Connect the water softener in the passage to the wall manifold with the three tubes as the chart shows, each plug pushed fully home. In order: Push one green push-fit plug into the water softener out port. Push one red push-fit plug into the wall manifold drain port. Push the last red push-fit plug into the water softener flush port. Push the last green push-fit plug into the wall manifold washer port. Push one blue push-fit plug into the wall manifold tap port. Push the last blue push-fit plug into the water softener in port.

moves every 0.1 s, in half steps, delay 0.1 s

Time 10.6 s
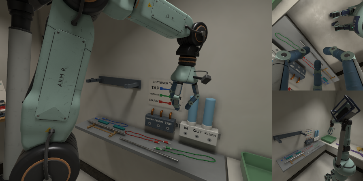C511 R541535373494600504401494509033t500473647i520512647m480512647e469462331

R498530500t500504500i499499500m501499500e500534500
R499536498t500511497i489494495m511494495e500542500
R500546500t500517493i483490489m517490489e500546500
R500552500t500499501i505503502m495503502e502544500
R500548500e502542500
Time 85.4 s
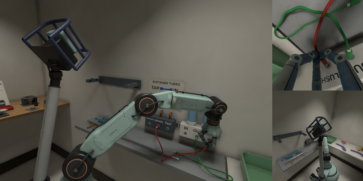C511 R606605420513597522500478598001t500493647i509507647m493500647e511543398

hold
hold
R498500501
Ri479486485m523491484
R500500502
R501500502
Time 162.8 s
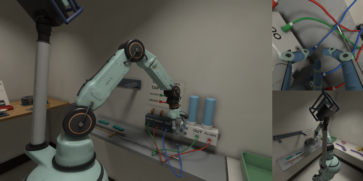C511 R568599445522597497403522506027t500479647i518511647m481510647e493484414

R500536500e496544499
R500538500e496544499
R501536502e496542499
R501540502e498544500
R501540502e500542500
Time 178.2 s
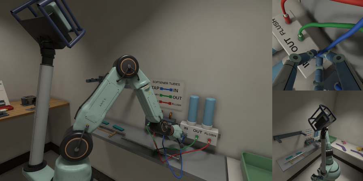C511 R577607443573549548432546556002t500489648i508505647m497507645e487503405

Rt500512494i488493493m505492496
Rt500513494i487492492m506491495
Rt500513493i486492491m507491494
Rt500514493i485491491m508490494
R500500498t500515492i484491490m509490493
R499500498t500516492i483490489m510489493
R497500497t500517491i482490488m511489491
R497500495i481489487m512488491
Rt500518490i480488486m513488490
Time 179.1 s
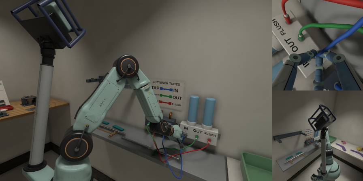C511 R577607442573549548432547556002t500490648i508505647m498506644e487502404

Rt500519489i479488485m514487489
Rt500520489i478487484m515486488
Rt500521488i477487483m516486487
R500500500t500521487i476486482m517486486
Rt500522487i475486481m517485485
Rt500523486i475485480m518485484
Ri474485479m519484483
R500500500t500524485i473484478m520484482
Rt500525484i472484477m521483481
Ri471483476
Rt500526483i470483475m522482479
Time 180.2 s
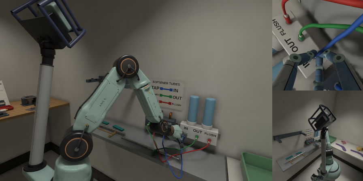C511 R577607442573549548432547556001t500491647i508504647m498506644e487503404

Rt500527482i470482474m523482478
Rt500524484i472484476m521484481
Rt500511492i485492488m508491492
Rt500494497i504502497m491502500
Rt500487500i512507500m483506503
Rt500486500i514508501m481507504
Rm481506504
Rt500497500i505503501m493502501
Ri501501500m499500500
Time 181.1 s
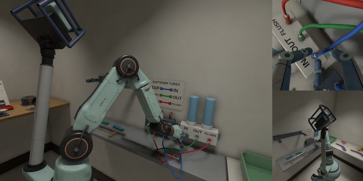C511 R577607442573549548432547556030t500476646i519511646m480512647e487503404

R496496499
R487490495t500501500i499500500m502499500
R476484490
R466480487
R454472486501502504500
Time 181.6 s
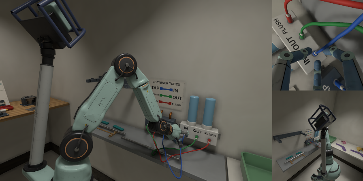C511 R574605441573549548432547556031t500477646i520512646m479512647e484501403

R437464488500506508500
R425458493500510515500
R420462498500516523500
R415466503500520531500
R413470509502520533500
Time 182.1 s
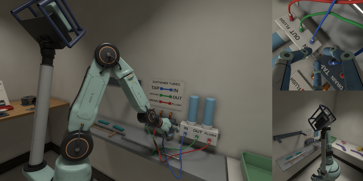C511 R557596438571556543432539562031t500477646i520512646m480512647e464491398

R423478509501518529500
R446488509500512523500
R462498511501506519500
R470500511500506515500
R469498509500508515500
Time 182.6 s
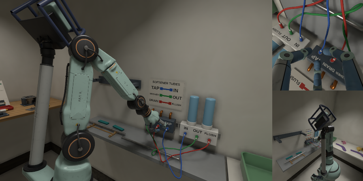C511 R540591439562570535434523571031t500477646i520512646m480512647e446487389

R457502514499508520500
R445508521499508529500
R438512525497510534500
R437514527497510536500
R442516524495510536500
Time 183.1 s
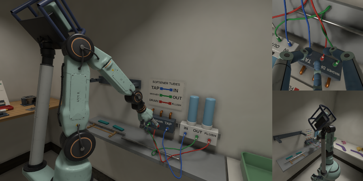C511 R526593443547583529437509577031t500477646i520512646m480512647e442486386

R446518525493512535500
R451524523491512537500
R458528520489512536500
R466532518487512534500
R471538517486512531500
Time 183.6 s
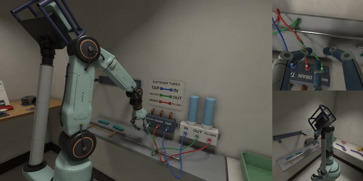C511 R512599449521596519446495584031t500477646i520512646m480512647e448487390

R475554516490508522500
R478576515
R481578512
R487562509
R491546504
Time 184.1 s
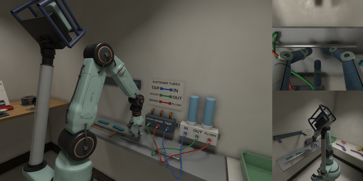C511 R504615453506599510452494587031t500477646i520512646m480512647e459491402

R495532503
R498520501
R498508501
hold
R500500500
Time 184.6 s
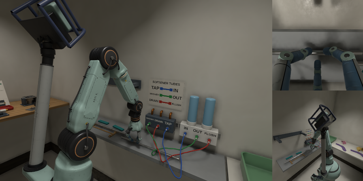C511 R503623454506599511452493587031t500477646i520512646m480512647e463493407

hold
R500502500
R500508500
R500512500
R500510500
R500510500
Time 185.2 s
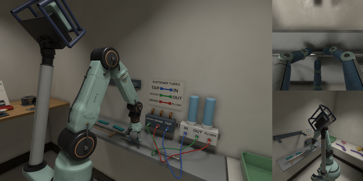C511 R503625454506599511452493587031t500477646i520512646m480512647e464494408

R500508500
R500506500
R500506500
hold
R500504500
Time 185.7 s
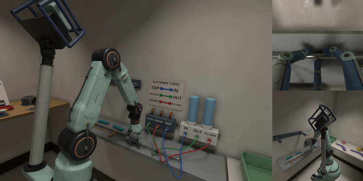C511 R503627454506599511452493587031t500477646i520512646m480512647e465495409

R500504500
R500506500
hold
R500504500
R500504500
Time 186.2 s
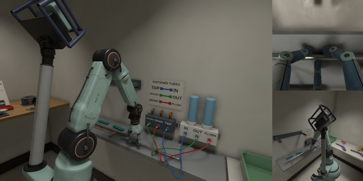C511 R503628454506599511452493587031t500477646i520512646m480512647e465495410

R500504500m501500500
hold
R500500500
hold
hold
